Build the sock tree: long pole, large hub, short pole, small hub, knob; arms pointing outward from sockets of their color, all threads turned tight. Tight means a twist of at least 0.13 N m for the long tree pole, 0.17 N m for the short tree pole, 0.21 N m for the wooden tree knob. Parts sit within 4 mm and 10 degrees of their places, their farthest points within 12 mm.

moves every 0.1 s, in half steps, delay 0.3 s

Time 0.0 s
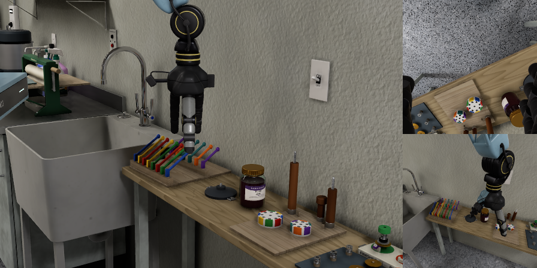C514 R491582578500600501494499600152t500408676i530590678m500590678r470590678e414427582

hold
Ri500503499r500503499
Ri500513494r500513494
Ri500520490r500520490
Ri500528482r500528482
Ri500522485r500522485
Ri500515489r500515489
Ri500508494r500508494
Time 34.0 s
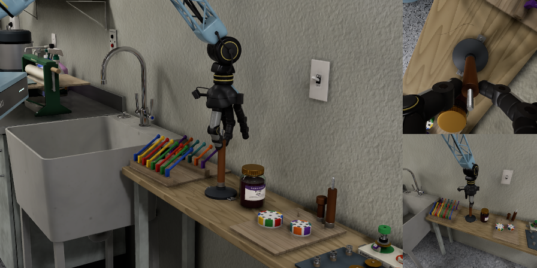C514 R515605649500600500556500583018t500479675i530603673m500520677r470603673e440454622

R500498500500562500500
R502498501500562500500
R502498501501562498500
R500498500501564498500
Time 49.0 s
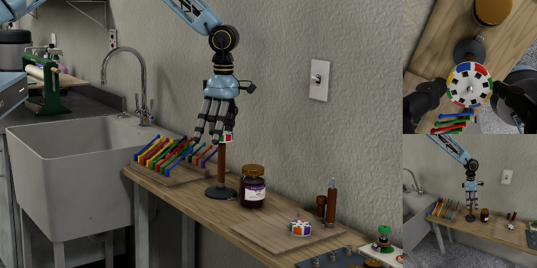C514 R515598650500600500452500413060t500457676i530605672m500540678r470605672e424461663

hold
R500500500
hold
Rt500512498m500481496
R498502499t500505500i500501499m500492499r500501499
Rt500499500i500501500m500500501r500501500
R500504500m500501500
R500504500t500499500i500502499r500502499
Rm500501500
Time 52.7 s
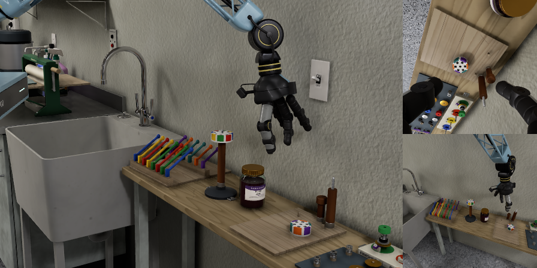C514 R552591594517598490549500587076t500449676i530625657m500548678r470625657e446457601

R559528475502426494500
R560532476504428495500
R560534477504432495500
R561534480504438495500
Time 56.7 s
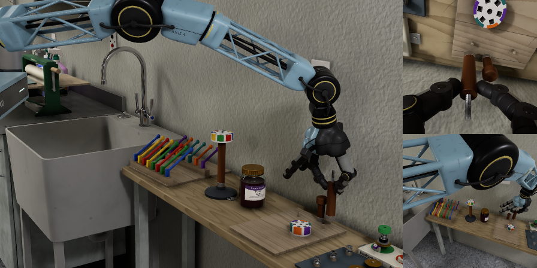C514 R584615585520596518434500575018t500477675i530620661m500518677r470615665e463505567

R427440554i500492505
R426448560
R429448563502496501500i500497502r500502498
R431450566502480501500i500496502
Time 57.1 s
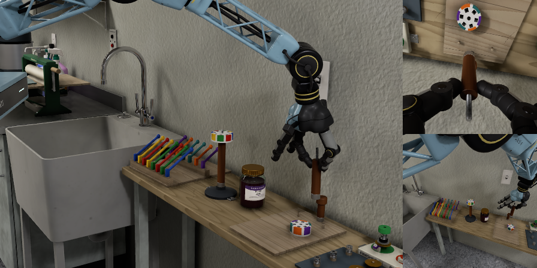C514 R572600589521596518434500575018t500477675i530611668m500518677r470606671e456482564

R432452567499462502500i500495503
R436452568499450502500i500497501
R437452570501442503500i500497501e478472492
R437450572501436503500e482478491
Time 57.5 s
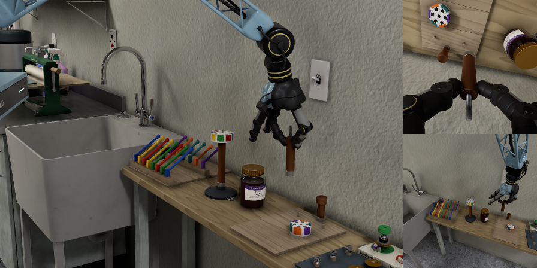C514 R557589603520596519430501571018t500477675i530606672m500518677r470603673e446464566

R438452573499436502500i500496502e485484490
R438452573499438502500i500495502e487486495
R438454575501442503500
R437458577501454503500
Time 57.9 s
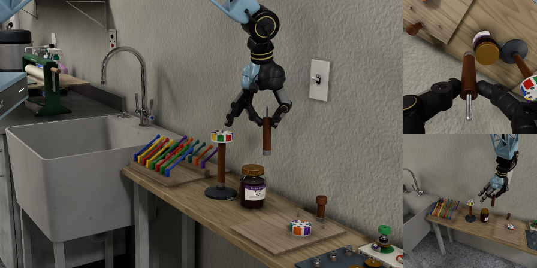C514 R542579618511596525407501537018t500477675i530600674m500518677r470602674e441456565

R437464577502466501500
R438480575502480501500
R441498566
R456508548
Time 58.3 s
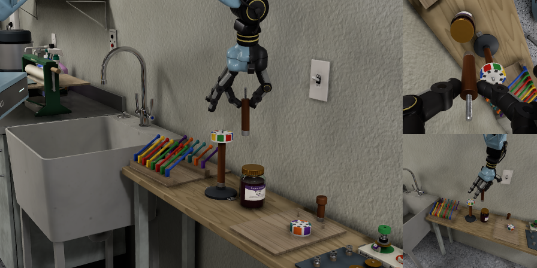C514 R529570634500596526400501497018t500477675i530595676m500518677r470602674e438452566

R472512528
R488508510
hold
hold
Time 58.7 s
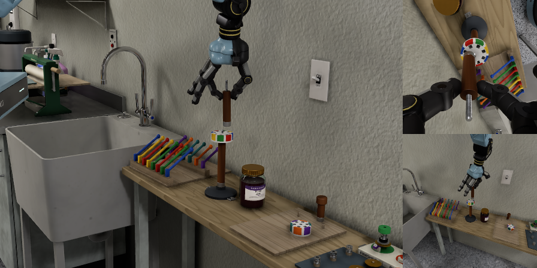C514 R516568647498596527401501489018t500477675i530595676m500518677r470602674e435447570

R500500500
R501504498501500503500
R499508497500498504500
R499510497500498504500
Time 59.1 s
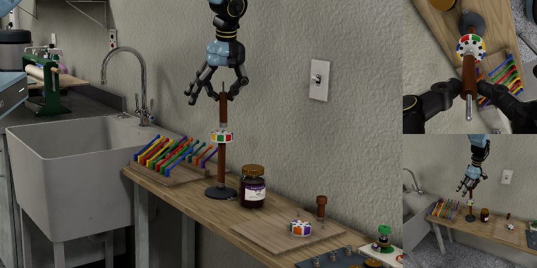C514 R515569649498596527401501489018t500477675i530595676m500518677r470602674e435447570

R500510500
R500510500
R500510500
R498510499
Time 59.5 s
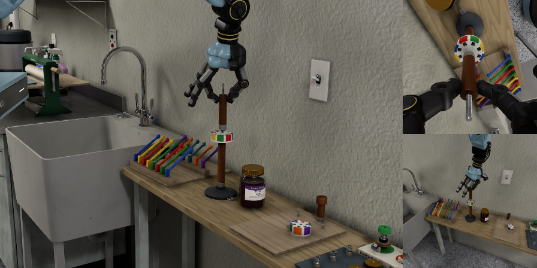C514 R515571649495596527401498488018t500477675i530595676m500518677r470602674e436449570

R498510499
R500508500
R500512500
hold
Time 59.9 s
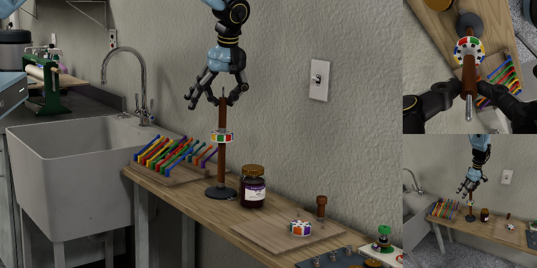C514 R515573649495596527401498488018t500477675i530595676m500518677r470602674e437450570

R500500500
hold
hold
hold
hold
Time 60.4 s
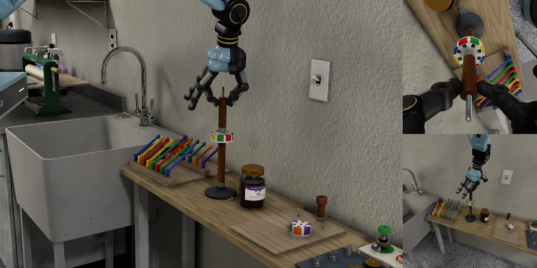C514 R515573649495596527401498488018t500477675i530595676m500518677r470602674e437450570

hold
R496500500500538500500t500516494i500499500m500475489
R493500502500576500500t500514496m500478491
R492500504498590499500t500513496m500479492
R494500504498586499500t500513496m500480492
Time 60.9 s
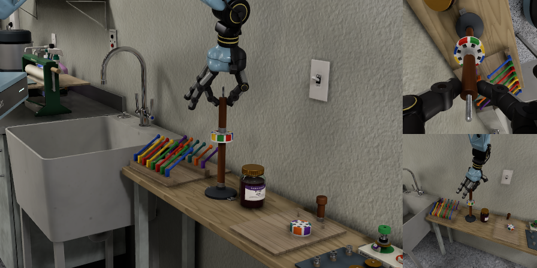C514 R515573649495596527401498488018t500477675i530595676m500518677r470602674e438450570

R495500507497582501500m500481492
R495500507497576503500t500512496
R497500507493572506500
R497500507493570508500m500482493
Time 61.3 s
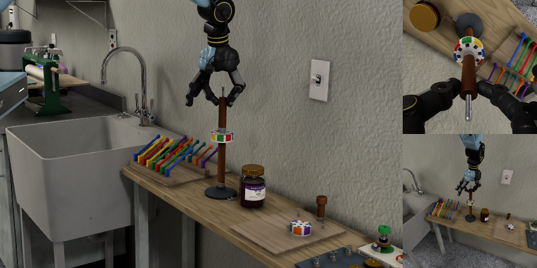C514 R514573649510596525411498545018t500477675i530594676m500518677r470602674e429439581

R499500508495572509500
R499500508495576509500
R501500509496580511500
R503500510498586512500
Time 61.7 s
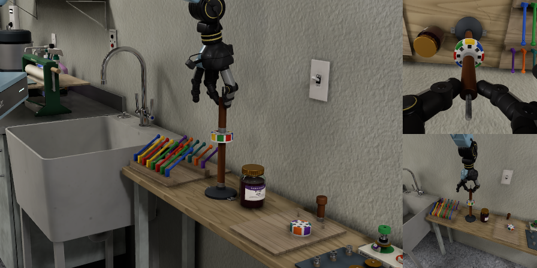C514 R514573649517598514448497585018t500477675i530594676m500518677r470602674e423433599

R504500508501592513500
R504500506503596514500
R504502506506600513500
R505502504509604510500e505518544
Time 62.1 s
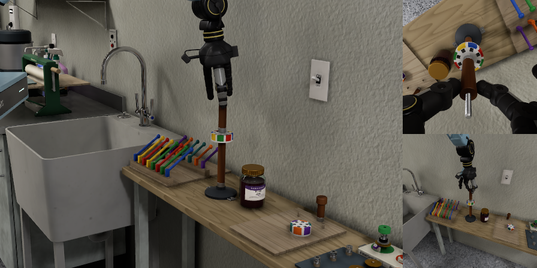C514 R514573650514599502505498600018t500476676i530594676m500518677r470602674e422433614

R505502504510606508500
R505502504507602505500
R503502503504598501500
R503500503503598499500
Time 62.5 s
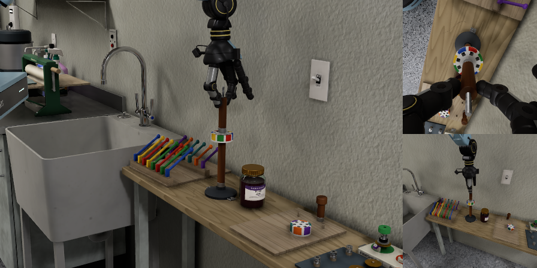C514 R515573650505600499571497570018t500476676i530594676m500518677r470602674e423437624

R504502501501598498500
R504502501501596498500
R504500501501596498500
R504500500501598498500
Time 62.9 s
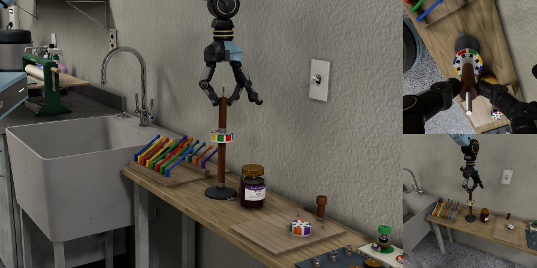C514 R516573650502600500600498503018t500476676i530594676m500518677r470602674e421438632

R503500499501598498500
R503500499501596498500
R503500499501596498500
R501500498501598498500
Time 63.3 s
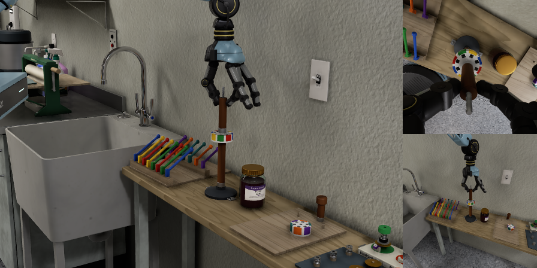C514 R516573650501600498577498436018t500476676i530594676m500518677r470602674e419441641

R501500498501598498500
R501500498499596497500
R499500497499596497500
R499500497499598497500e491524546
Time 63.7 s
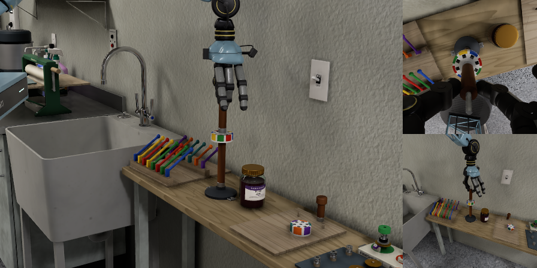C514 R516573649500600498516498401018t500476676i530594676m500518677r470602674e418444649

R498500499501598498500
R498500499501596498500
R496500499501596498500
R498500499498594499500
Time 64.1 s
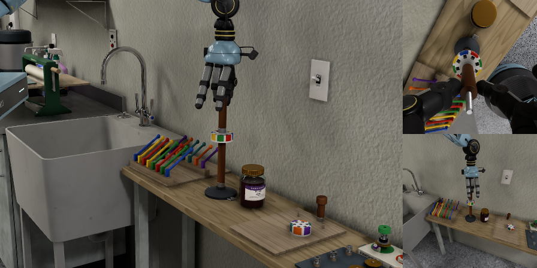C514 R515573649499600498447498415018t500476676i530594676m500518677r470602674e416448658

R496500499498586499500
R498500499498554499500
hold
R499500497500502500500
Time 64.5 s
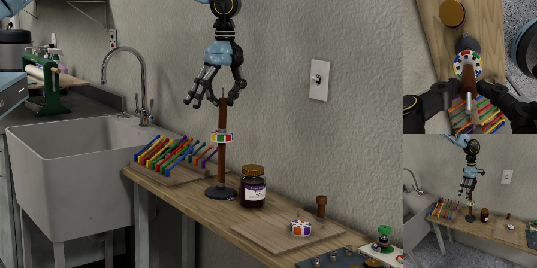C514 R515574649498600500404498472018t500476676i530594676m500518677r470602674e414453666

hold
Rt500509497m500487495r500505497
R498500499500502500500t500503499m500496499r500502499
R498500499500504500500t500499500m500501500r500501500
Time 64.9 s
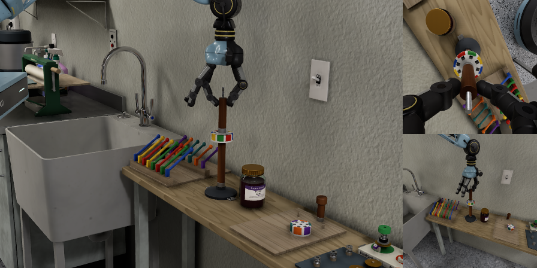C514 R515574649498600500400498496018t500476676i530594676m500518677r470602674e414455668

R498500499500506500500r500499500
Rm500501500
R500500500498500499500t500499500m500501500r500498501
R500500500498490499500t500497500i500506498m500504500r500501500
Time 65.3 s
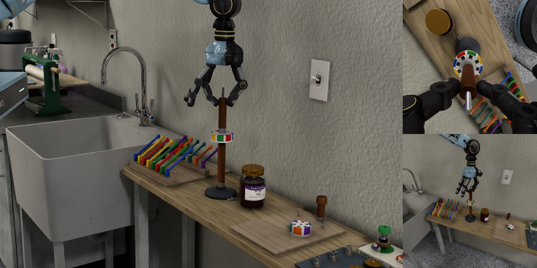C514 R515573649498600500400498497020t500475676i530594676m500518678r470603674e414455668

R502500501500458500500t500497500m500505500e502492490
R503500499500424500500t500497500m500504500r500503499
R503500499500410500500t500499500i500507496r500508495
R501500503502408501500t500501500i500515491m500502500r500509494
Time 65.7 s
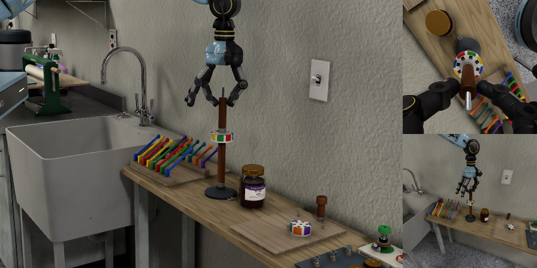C514 R515574650498600500400498496024t500473676i530595676m500520678r470601674e413455669

R501500503502408501500i500516490r500514490
R501500503502408501500i500516489r500510493
R501498503500408500500i500511491r500514489e506480466
R500498500500408500500i500508493
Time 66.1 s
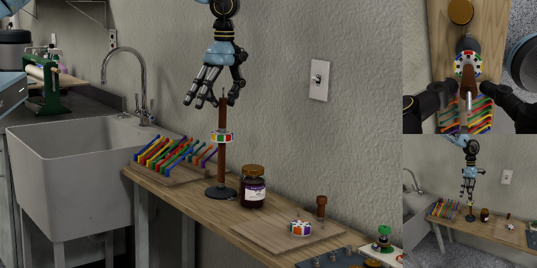C514 R515574650499600499421499439030t500471676i530605671m500524678r470607671e415450662

R500500500502406501500i500505496r500506495
R500500500501406503500r500504497
R501500498499406502500i500501499
R500500500500404500500
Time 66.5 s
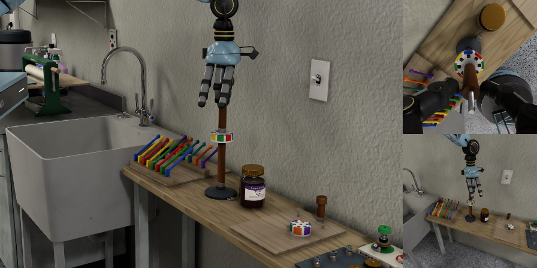C514 R515574650500600499478499402030t500472676i530621660m500525678r470621660e416446654

R500500500500404500500e509486465
R501498498499406502500
R500500500499406502500i500503497
R500500500501404503500i500503497
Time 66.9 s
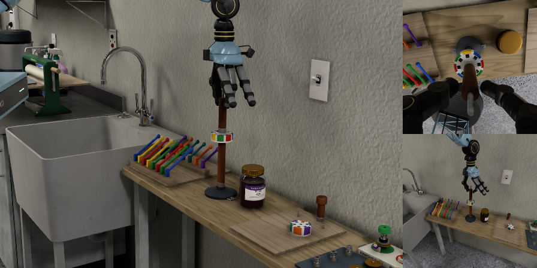C514 R515574650500600500548500412030t500472676i530622659m500525678r470624658e419442645

R498498499501404503500i500503497
R500498500500406500500i500503497
R500500500500406500500i500503497
R500500500499404502500i500503497
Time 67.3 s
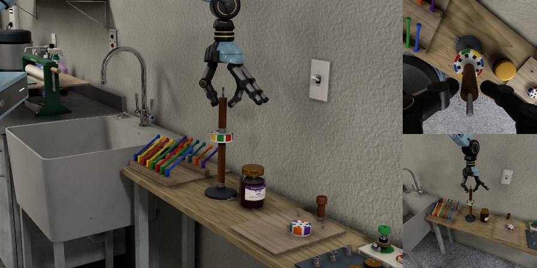C514 R515574650500600500594500465030t500472676i530619662m500525678r470624658e421440637

R501500498499404502500i500503497
R500500500501406503500i500504496e511500466
R500500500502406501500
R500500500500404500500i500506495
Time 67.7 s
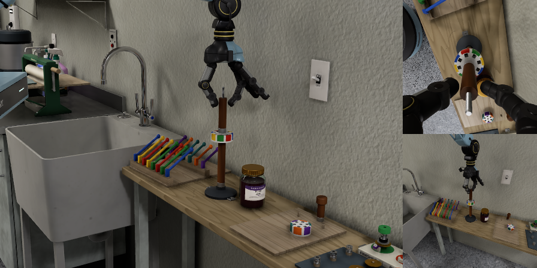C514 R515574650500600499593500536030t500472676i530617664m500525678r470624658e424438628

R501500498500404500500
R500500500499406502500
R500500500499406502500i500505496
R500500500500404500500i500505496
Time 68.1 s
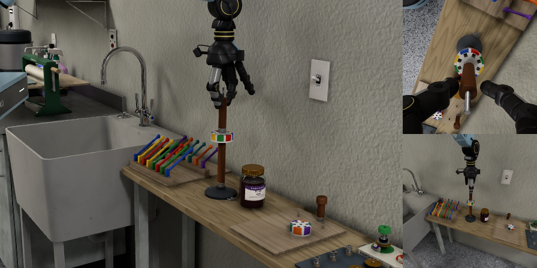C514 R515574650500600500547500588030t500472676i530616665m500525678r470624658e426438620

R500500500500404500500i500505496
R500500500499406502500i500505496
R500500500499406502500
R500500500500404500500
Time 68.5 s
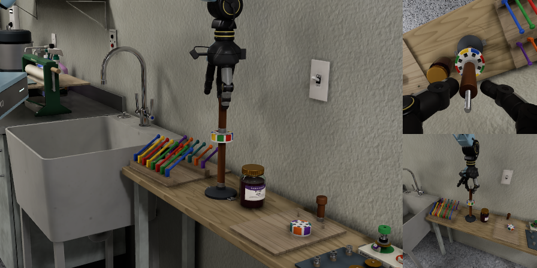C514 R515574650500600500477500597030t500472676i530620661m500525678r470624658e429439611

R501500498500404500500i500502498
R501500498500406500500e513510466
R500502500499406502500
R499500502499426502500
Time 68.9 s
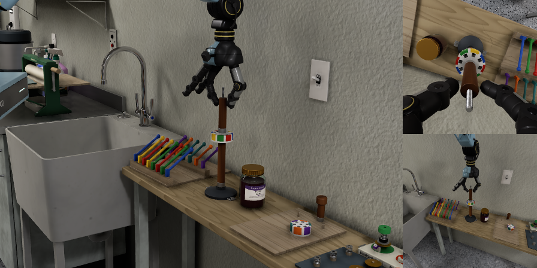C514 R515574650500600500418500558030t500472676i530623659m500525678r470624658e432441603

R500500500500464500500
R500500500
hold
hold
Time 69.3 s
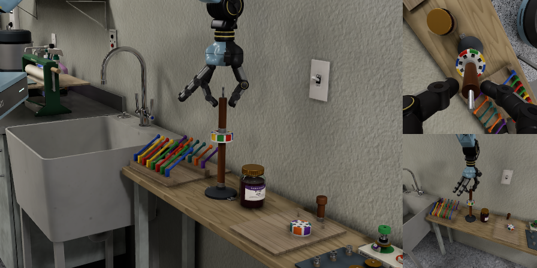C514 R515574650500600499400500496030t500472676i530623659m500525678r470624658e435443596

R500500500502504501500t500504500i500502498m500497500
R498500499502506501500t500505500m500496500
R498500499500510500500t500505500m500496500
R500500500500516500500t500505500m500495500
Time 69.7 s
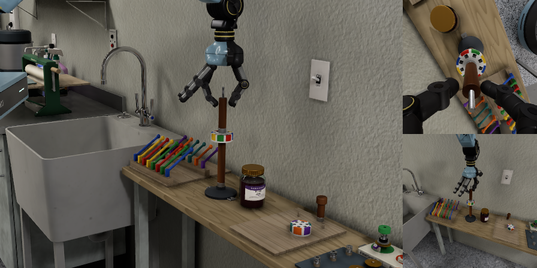C514 R515574650500600500400500492030t500472676i530623659m500525678r470624658e435443595

R500500500500546500500t500505500m500501500
R500500500501578498500t500501500m500498500
R500498500501594498500t500505498i500501499m500491497r500499500
R498498499500596500500t500509496i500497503m500483494r500495504
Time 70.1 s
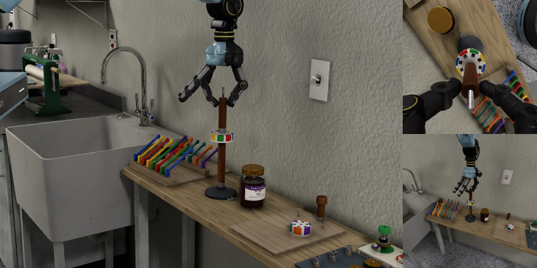C514 R515574650500600500400500500022t500477676i530622659m500522678r470624658e434443596

R499500497500596500500t500513495i500493506m500481493r500492507
R498500499500596500500i500491507m500483493r500492506
R496498499500596500500t500513495i500491507m500483493r500494504
R496498499500596500500i500493505r500495504
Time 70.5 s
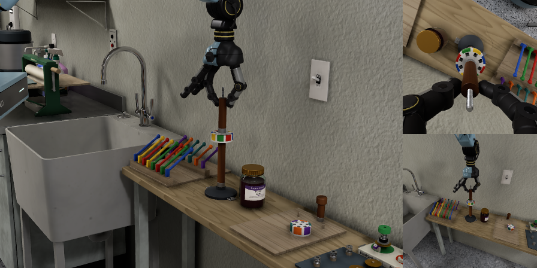C514 R515574650500600500420500560019t500478676i530621660m500520678r470620662e432440603

R496498500500596500500i500495503m500483494r500493504
R496498500500596500500i500497502r500493504
R495498502501594498500i500496502r500495503e482494547
R495498502501594498500i500495503r500494503
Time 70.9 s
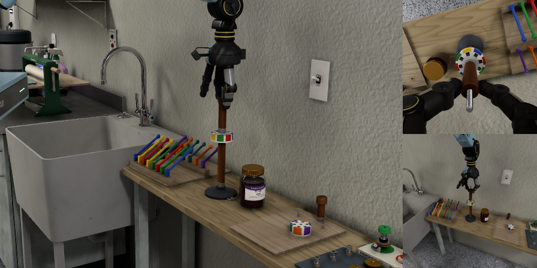C514 R516574650500600500480500598018t500478676i530611668m500519677r470611668e429439611

R496498505500596500500
R496498505500596500500i500495503
R496498505500596500500r500495502
R495498507500596500500
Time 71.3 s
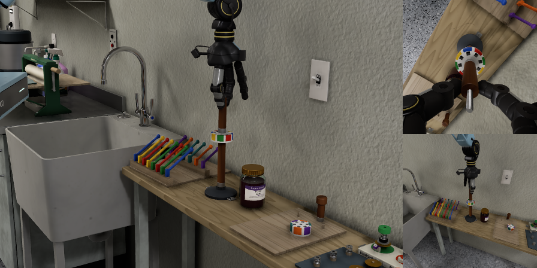C514 R516574649501600500549499587018t500478676i530606671m500519678r470604672e426438620

R497498507501594498500r500495502
R499498508501594498500
R499498508501596498500
R502498507500596500500
